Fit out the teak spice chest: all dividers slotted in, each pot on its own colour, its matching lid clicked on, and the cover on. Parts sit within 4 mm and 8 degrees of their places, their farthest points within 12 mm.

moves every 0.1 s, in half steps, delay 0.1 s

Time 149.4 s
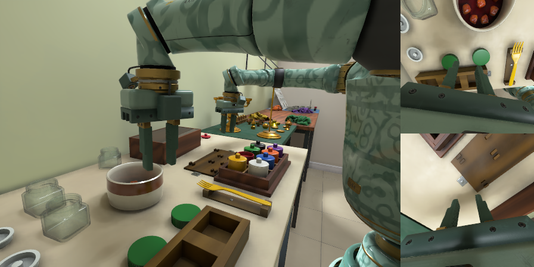C513 R527545462496600507416500445034e590487498 L483533336500600501578499563034e537484288

R460514602506476504500e513512508
R460514602506476504500
R462514599504476505500
R462514599504476507500
R460514600504476507500
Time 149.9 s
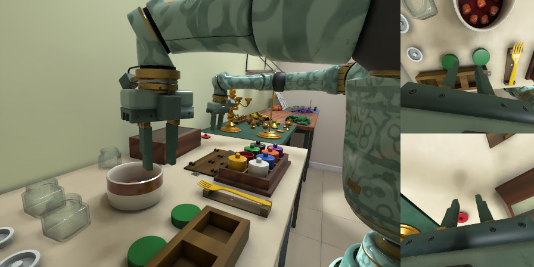C513 R518548489492599509430501428034e593491500 L483533336500600501578499563034e537484288

R460516596506478506500
R464516586504480505500
R472518562504486505500
R482518535503490503500
R492510513
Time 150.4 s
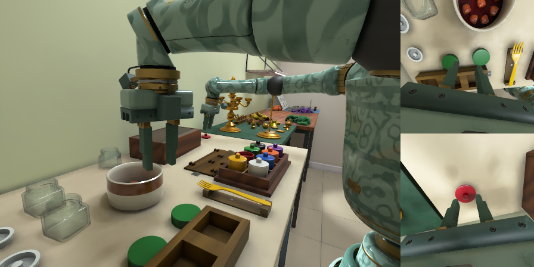C513 R509553513487599510444501417034e588496497 L483533336500600501578499563034e537484288

hold
R499498498
hold
R500502500501500502500
R503514497
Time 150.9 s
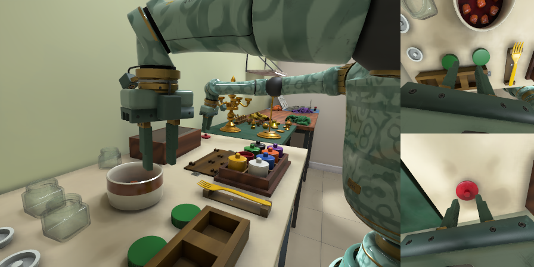C513 R508555514486599510446501416034e587497496 L483533336500600501578499563034e537484288

R504526494499500503500
R503530495
R501524497
R502516499
hold
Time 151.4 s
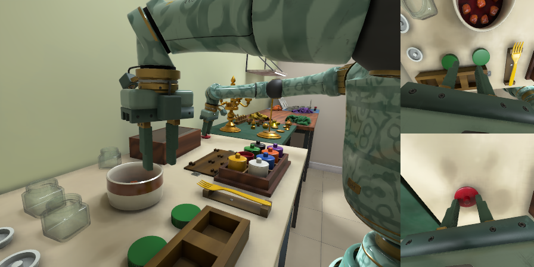C513 R509560514485598510446500416034e588499496 L483533336500600501578499563034e537484288

R500500500
R500500500500500500466
hold
hold
hold
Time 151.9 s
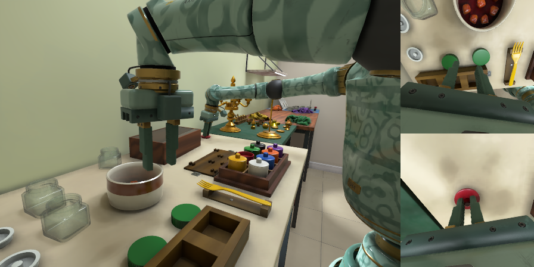C513 R509561514485598510446500416012e588500496 L483533336500600501578499563034e537484288

R502496499
R501472497
R501444496e504470507
R505416484
R510404467
R518414441
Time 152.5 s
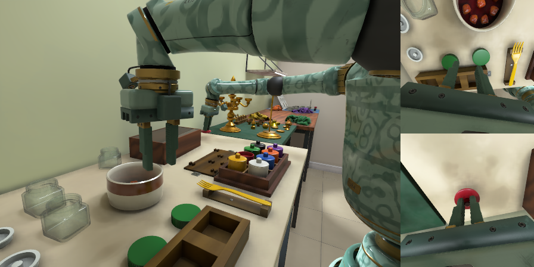C513 R509551512485598510446500416012e589495497 L483533336500600501578499563034e537484288

R523438416
R528466400
R531486391
R531496386e500486500
R531500386
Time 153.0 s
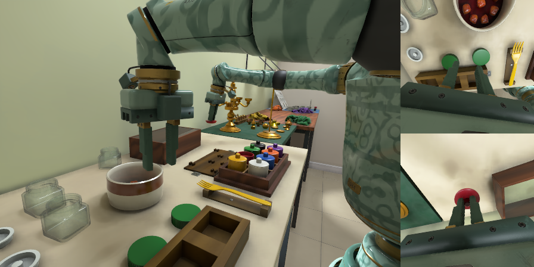C513 R514537491484598511446500416012e594489500 L483533336500600501578499563034e537484288

R531500384
R529500387
R529500387499500498500
R531498386
R531498386
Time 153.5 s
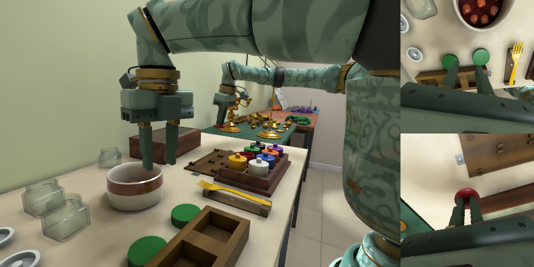C513 R521537461484598511446501416012e589486497 L483533336500600501578499563034e537484288

R530498389
R529500387
R530500389
R530498389
R531498391
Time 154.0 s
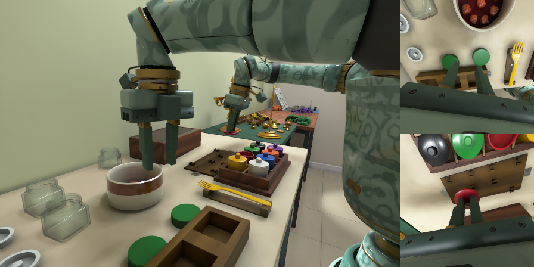C513 R528537431484598511446501416012e576481486 L483533336500600501578499563034e537484288

R529502393
R526506403499500498500
R519512430
R510516461
R506512485
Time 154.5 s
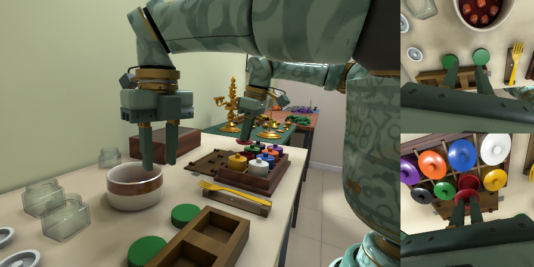C513 R535538406485598511446501416012e564477469 L483533336500600501578499563034e537484288

R503504497498500501500
hold
hold
R501512502
R501524502
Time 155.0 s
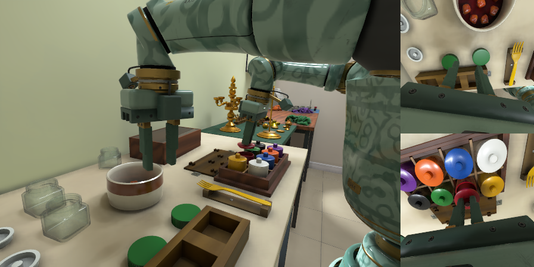C513 R535540404485598510446500416012e563479468 L483533336500600501578499563034e537484288

R500526500
R500522500
R502518499
R502516499
R500518500
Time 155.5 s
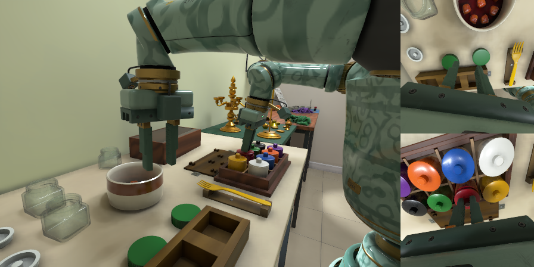C513 R535546404485598510446500416012e563483468 L483533336500600501578499563034e537484288

R501522502
R501524502
R501518502
R500496500
R502476499
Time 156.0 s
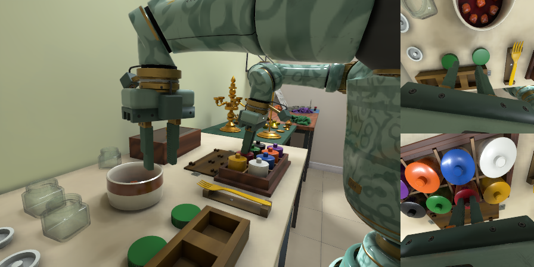C513 R535547404484598510446500416012e563484468 L484533336500600501578499563034e537484288

R502472499
hold
hold
R500498500
hold
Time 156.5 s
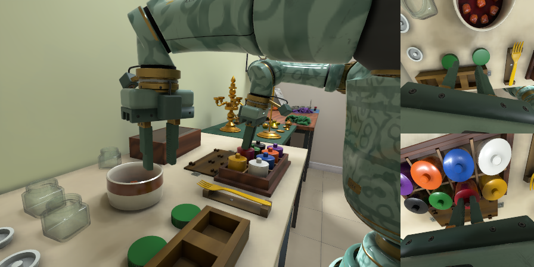C513 R535544404485598510446500416012e563481468 L483533336500600501578499563034e537484288

hold
hold
hold
R500510500
R502518499
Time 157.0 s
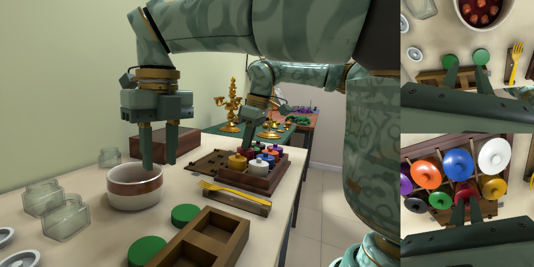C513 R535544404485598510446500416012e563481468 L483533336500600501578499563034e537484288

R503518501
R501512502500500500522
R500506500
hold
hold
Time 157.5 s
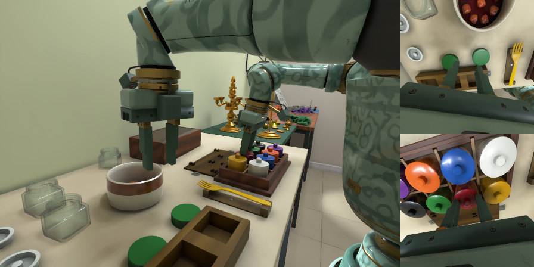C513 R535547404485598510446500416034e563483468 L483533336500600501578499563034e537484288

R500498500
R499484503
R492468507501500502500
R468464523504498505500
R443470543504496507514
R422476558506496511500
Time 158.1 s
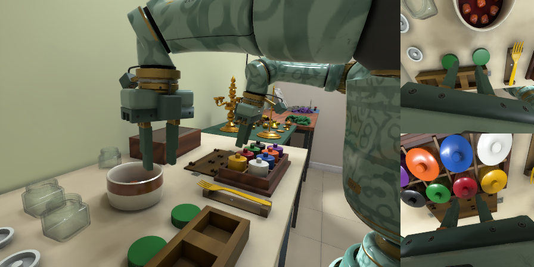C513 R531542407483598512447501415034e563480469 L483533336500600501578499563034e537484288

R412480565506496513500
R408482567506496513500
R408484567506496513500
R408486567506496513500
R408488567509496514500
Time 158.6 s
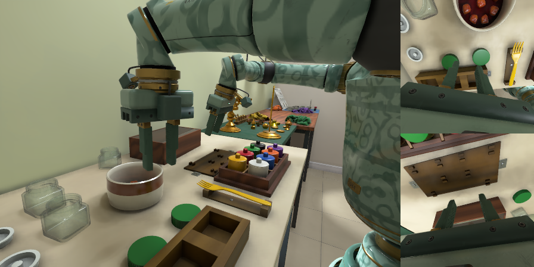C513 R507537425473595516450501413048e566483474 L483533336500600501578499563034e537484288

R408488567507496515500
R408488567507496515500
R408488567507496515500
R406488565507494515500
R410492564507494515500
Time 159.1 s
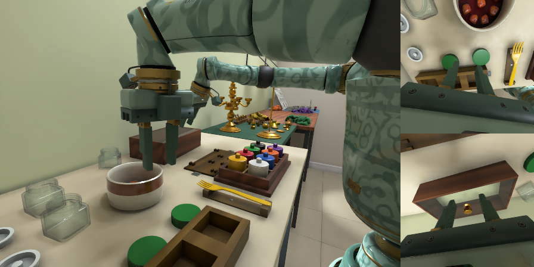C513 R483534443463590521453501412048e565487472 L483533336500600501578499563034e537484288

R418494557506496513500
R440500541506498511500
R465508522503498508500
R484508510
R494502502
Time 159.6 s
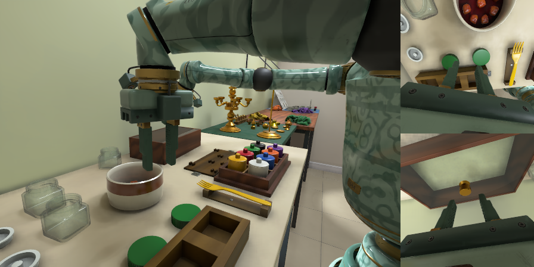C513 R468534455456587523456501410048e561490465 L483533336500600501578499563034e537484288

hold
hold
R504516501501500502500
R506534500
R506540500e504514507
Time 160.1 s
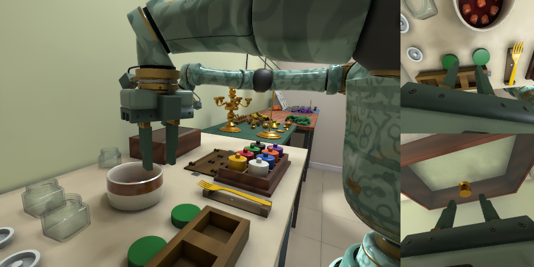C513 R468537455455586523456501410048e561491465 L483533336500600501578499563034e537484288

R504532499
R502518499
R502508499
hold
hold
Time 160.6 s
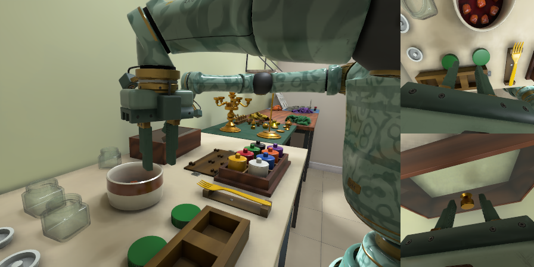C513 R468543455455586523456501410048e562494465 L483533336500600501578499563034e537484288

R502500499500500500460
R500500500500500500460
R500498500500500500470
hold
R502494499
R502474499
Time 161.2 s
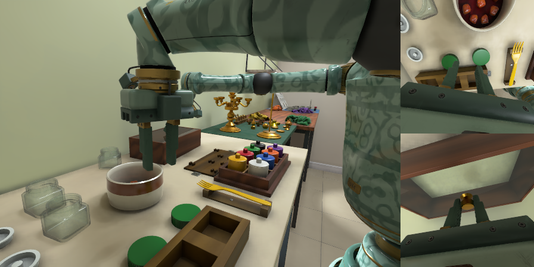C513 R468543455455586523456501410025e562494465 L483533336500600501578499563034e537484288

R506448498500502500500
R518418490
R533404480501502502500
R551408470501502502500
R566424459e520454533
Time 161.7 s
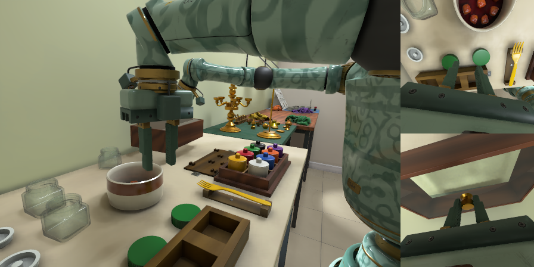C513 R471529453456586524455501411025e563488468 L483533336500600501578499563034e537484288

R579446452500502500500e524458534
R588460447500504500500
R592474446
R593482443499502498500
R595486443499502498500
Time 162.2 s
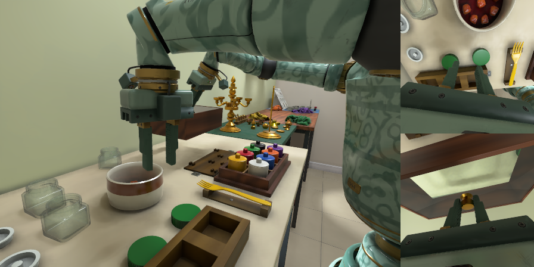C513 R491516440455586525452501412025e568478476 L483533336500600501578499563034e537484288

R595486443500504500500
R595488445500504500500
R593488443
R595488443500502500500
R595488443500504500500
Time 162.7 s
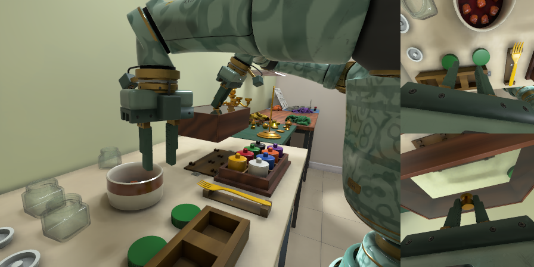C513 R515514426456586526449501414025e571467476 L483533336500600501578499563034e537484288

R595492443
R593498445499502498500
R590512449499502498500
R580524454500504500500
R552534468
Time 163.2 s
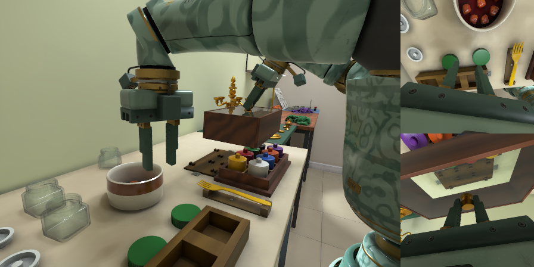C513 R538514411457586527447500415025e571454467 L483533336500600501578499563034e537484288

R528538484
R511526496
hold
hold
hold
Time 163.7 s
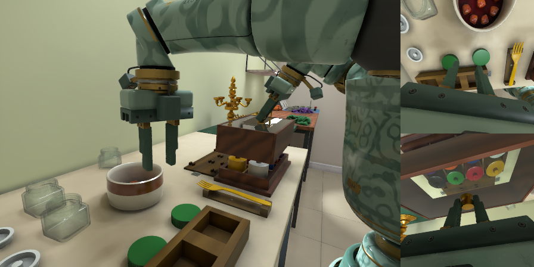C513 R545521407457586527446500416025e568453461 L483533336500600501578499563034e537484288

R501516497497502499500
R501536497
R502544499499500498500
R504542499
R504534499
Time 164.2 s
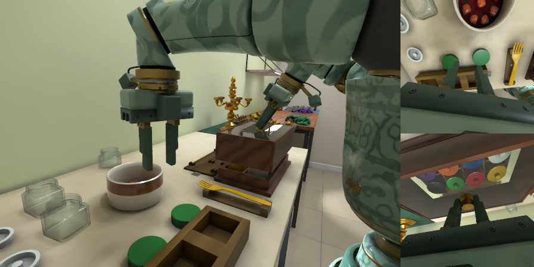C513 R545528406458587527445500416025e566458460 L483533336500600501578499563034e537484288

R504528499
R502528499e489530497
R502528499e489528499
R502524499
R502516499
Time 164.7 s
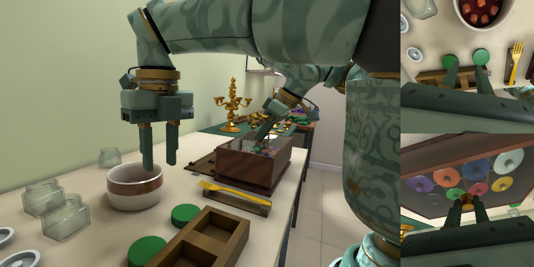C513 R545538406459587527446500416025e563466459 L483533336500600501578499563034e537485287

hold
hold
hold
R501500502500500500523
hold
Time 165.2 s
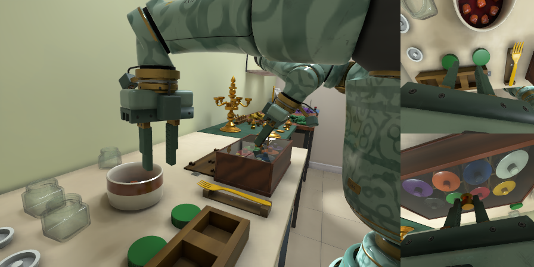C513 R545540406459587527446500416025e562467459 L483533336500600501578499563034e537484288

hold
hold
R502492499
R502480499
R502462499
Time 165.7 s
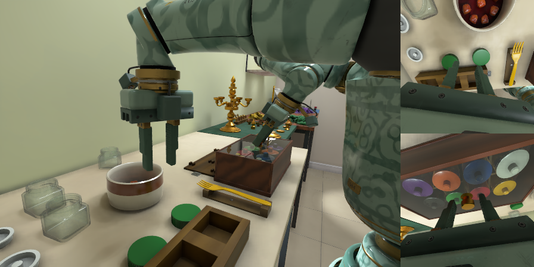C513 R545540406459587527446500416048e562467459 L483533336500600501578499563034e537485288

R502444499
R502434499
R500428500
R500436500
R501454502
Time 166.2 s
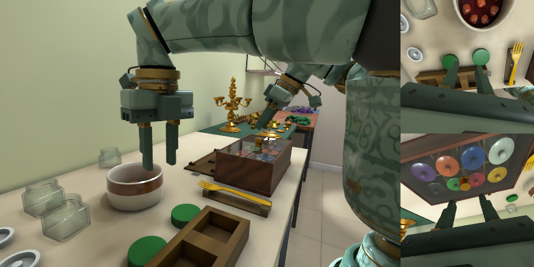C513 R545525406459587527446500416048e567456461 L483533336500600501578499563034e537484288

R500474500
R500490500
hold
hold
hold
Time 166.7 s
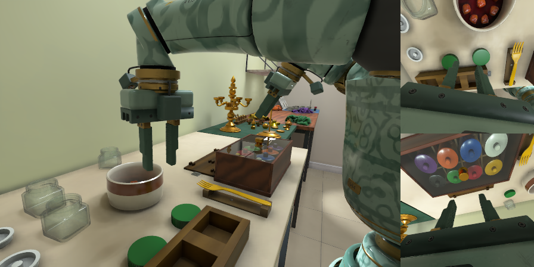C513 R545519406459587527446500416048e570452461 L483533336500600501578499563034e537485288

hold
R502500499
hold
hold
hold
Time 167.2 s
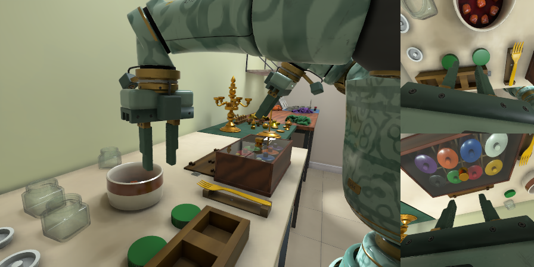C513 R545519406459587527445500416048e569452461 L483533336500600501578499563034e537484288

hold
hold
hold
hold
hold
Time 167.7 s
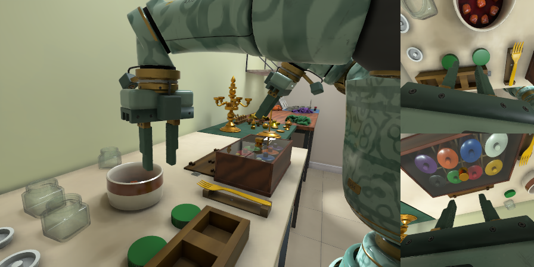C513 R545519406459587527445500416048e569452461 L483533336500600501578499563034e537484288

done
